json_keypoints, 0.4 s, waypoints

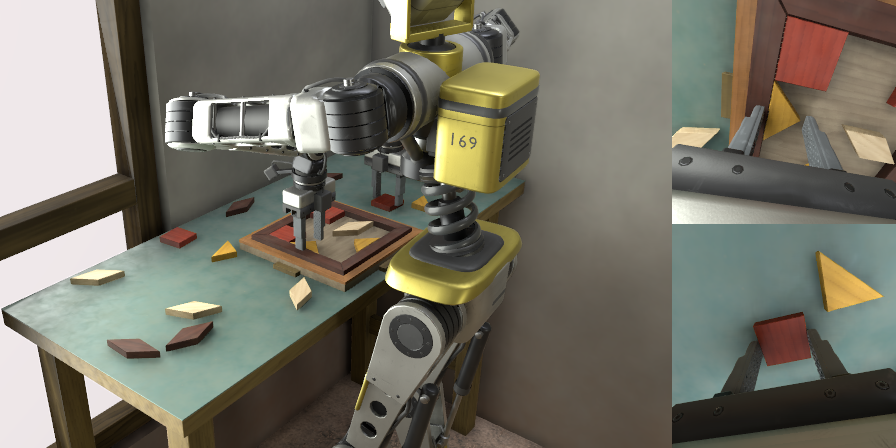R 287 -328 23, 0 0 -100, -99 13 0, 54. L 294 -15 45, 0 0 -100, -9 -100 0, 46. Base. Camera -510 1144 782, 48 -75 -45, -84 -54 1
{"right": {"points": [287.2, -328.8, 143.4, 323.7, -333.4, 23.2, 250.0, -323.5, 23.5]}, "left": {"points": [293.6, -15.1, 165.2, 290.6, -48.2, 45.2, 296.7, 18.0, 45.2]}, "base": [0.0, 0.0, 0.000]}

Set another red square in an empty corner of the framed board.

{"right": {"points": [285.0, -315.4, 174.6, 316.6, -319.3, 54.5, 252.8, -310.8, 54.7]}, "left": {"points": [306.1, -11.4, 180.9, 303.1, -44.4, 60.8, 309.2, 21.7, 60.9]}, "base": [-0.2, 0.0, 0.000]}
